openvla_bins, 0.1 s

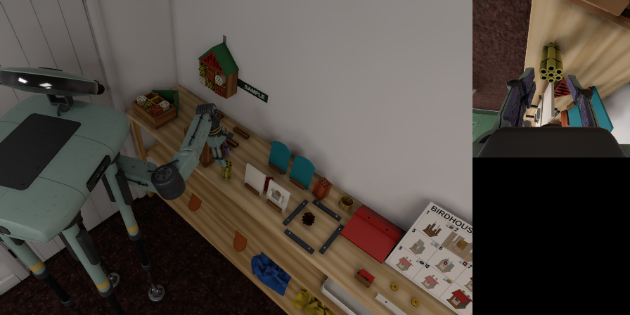R -53 2 1448, 27 76 59, 42 -65 64, 57. Base. Camera 1187, 6 -68 -73

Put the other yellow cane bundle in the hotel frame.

130 132 131 128 128 128 118 128 128 128
